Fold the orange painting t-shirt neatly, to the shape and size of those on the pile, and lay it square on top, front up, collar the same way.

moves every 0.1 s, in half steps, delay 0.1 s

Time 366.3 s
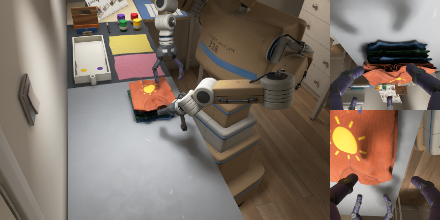C541 R514670503510594467596500529089t500447646i500552647e484590572 L518683462475571566406500465069t500543646i500457647e591615410

R465488544497502500500
R465488544
R465490541
R466494540500500500500
R471496539499500499500
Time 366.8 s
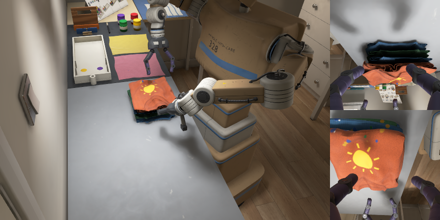C541 R505667514510593465596500528089t500447646i500552647e482592588 L518683462475571566406500465069t500543646i500457647e591615410

R472496537497502500500e503510547
R475498532e503506541
R477500530
R477502530499500499500
R477504530497500500500
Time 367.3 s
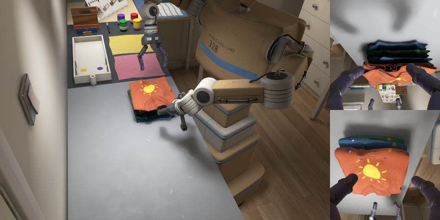C541 R498667522510592463596500527089t500447646i500552647e482595601 L518683462475571566406500465069t500543646i500457647e591615410

R478506529497502500500
R478508529497502500500
R478508529497502500500
R479510528497500500500
R479512528497500500500
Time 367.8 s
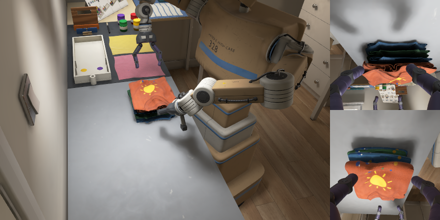C541 R491670530511591460596500526089t500447646i500552647e483600612 L518683462475571566406500465069t500543646i500457647e591615410

R479514528496502498500
R481514526
R490508515
R497502506
hold
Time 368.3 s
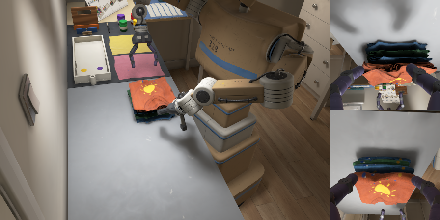C541 R486673536511590458597500526089t500447646i500552647e485606619 L518683462475571566406500465069t500543646i500457647e591615410

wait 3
R503496497
hold
hold
R503496500
hold
hold
R513494488t500507500i500496500
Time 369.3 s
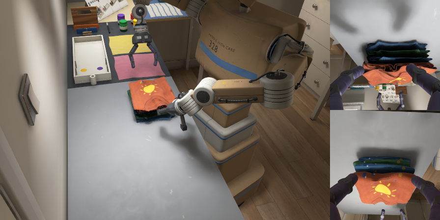C541 R486673535511590458597500526089t500447646i500552647e485606619 L518683462475571566406500465069t500543646i500457647e591615410

R522490477501500501500
R526488470i500496500
R526488470503500500500t500501500i500496500e491474462
R528490471503500500500i500496500
R526490472504500502500t500496500i500496500
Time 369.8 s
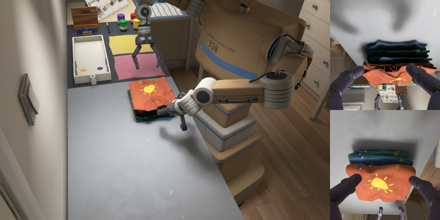C541 R491672529511591459597500526078t500453646i500547647e483602613 L518683462475571566406500465069t500543646i500457647e591615410

R525490471i500496500
R525492471503500500500i500496500
R526494472i500495500
R525494471501500501500i500495500
R526496470501500501500i500495500
